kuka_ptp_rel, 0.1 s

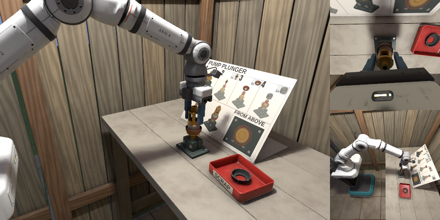R joints 4 49 69 0 62 168, 729 -52 127, 0 0 -100, 13 -99 0, 52. Torso joints 502. Camera 304 -634 463, 43 81 -39, 88 -47 -1

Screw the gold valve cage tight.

PTP_REL {A1 0.00, A2 0.08, A3 -0.09, A4 0.00, A5 0.02, A6 -5.46}
